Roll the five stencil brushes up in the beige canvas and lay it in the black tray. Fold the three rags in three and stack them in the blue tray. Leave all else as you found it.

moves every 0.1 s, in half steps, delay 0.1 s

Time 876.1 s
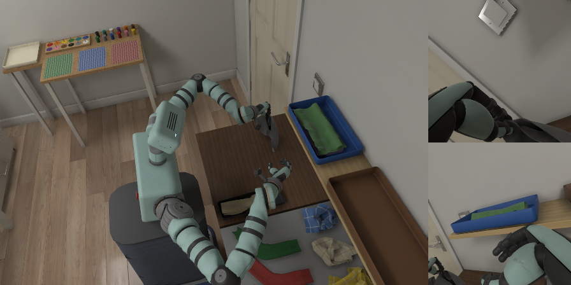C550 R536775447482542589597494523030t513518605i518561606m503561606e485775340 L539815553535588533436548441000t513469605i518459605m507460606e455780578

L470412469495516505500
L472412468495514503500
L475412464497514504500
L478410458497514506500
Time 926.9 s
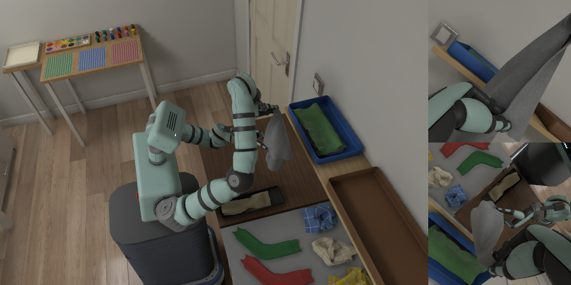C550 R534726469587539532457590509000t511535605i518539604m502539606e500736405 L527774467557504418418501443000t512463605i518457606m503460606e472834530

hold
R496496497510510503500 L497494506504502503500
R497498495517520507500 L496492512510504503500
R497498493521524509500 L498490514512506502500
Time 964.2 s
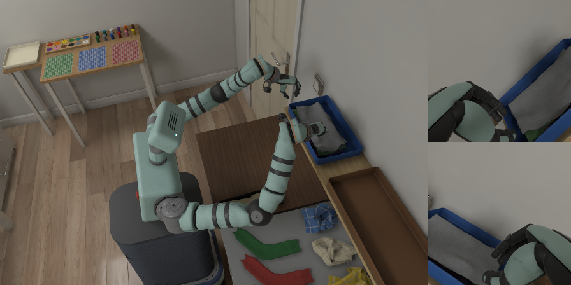C550 R567747456511591540596480521025t513521605i517558606m504558605e513766390 L555746509522598496405520478026t512480604i517442605m503441605e483762537

R461488478491502493500t500481500i500518500m500518500 L450490511503500494500t500519500i500482500m500482500
R461488478491502493500t500481499i500518499m500518500 L452490511503500494500t501518500i500482500m500482500
R461488478491502493500t500484498m500516500 L454488511501500496500t501515499i500486499m500486500
R461488478493502493500i500509498m500510500 L452488511501500496500
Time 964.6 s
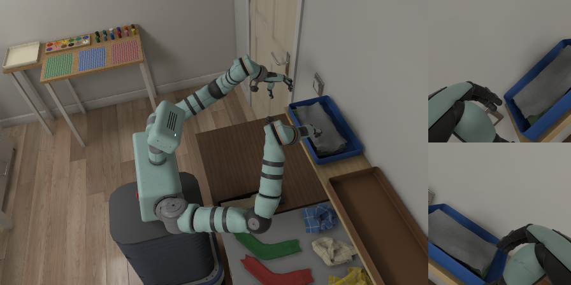C550 R558745450518593533594474521074t513496605i517583606m504583605e511764381 L543744512527596498406526478076t513505605i518415605m503416605e479764547

R461488478493502493500 L452488511501500494500t500504499
R459488476491502491500 L452488511501500494500
R459488476491502491500 L452488511501500496500
R461486478493504493500 L452488509501500496500
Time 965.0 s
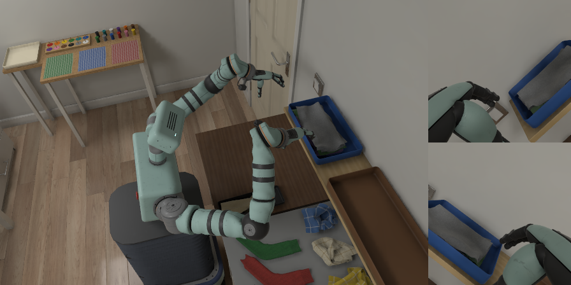C550 R550743445525593528593469521081t513489603i517589604m503590605e508761374 L534742514532595499407531478081t513510603i518411604m503411605e474762555

R461488478493504493500 L452488509503500494500e471488534
R462490480493502493500 L456490510503502494500e469488530
R476492486494500497500 L471492506
hold
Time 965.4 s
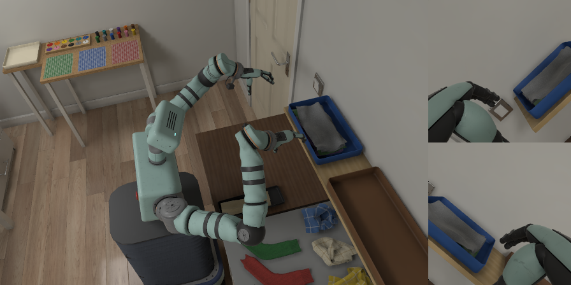C550 R543741440530592523591465520081t513489603i517589604m503590605e505759370 L525741516536593500409535479081t513511603i518411604m503411605e469759561

hold
L500498500
hold
hold
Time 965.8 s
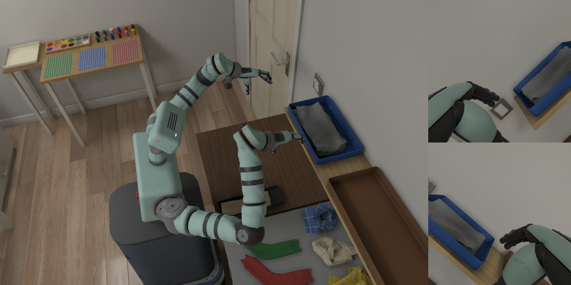C550 R543741440530593522592466521081t513489603i517589604m503590605e505758370 L525741516535594500408535480081t513511603i518411604m503411605e468759562

hold
hold
hold
hold
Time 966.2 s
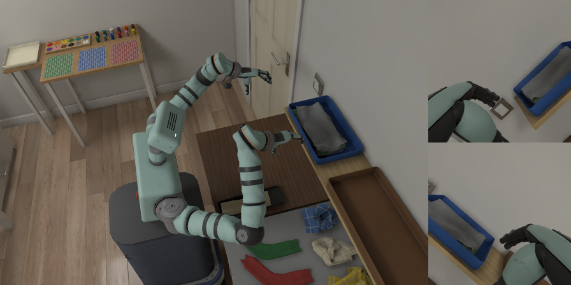C550 R542741440530593522591465521081t513489603i517589604m503590605e505758370 L524740516535594500408535480081t513511603i518411604m503411605e468759562

hold
hold
hold
hold
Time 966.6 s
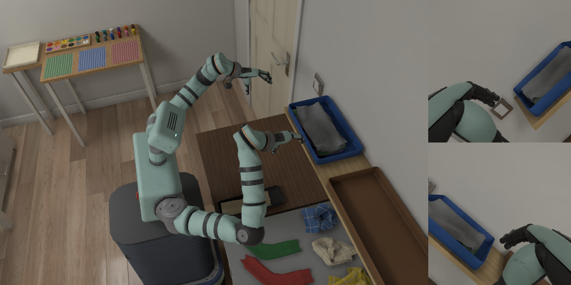C550 R542741440530593522591466521081t513489603i517589604m503590605e505758370 L524740516535594500408535480081t513511603i518411604m503411605e468759562

hold
hold
hold
hold
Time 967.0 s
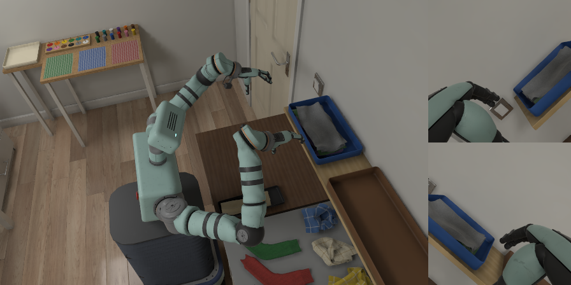C550 R542741440530593522591466521081t513489603i517589604m503590605e505758370 L524740516535594500408535480081t513511603i518411604m503411605e468759562

done
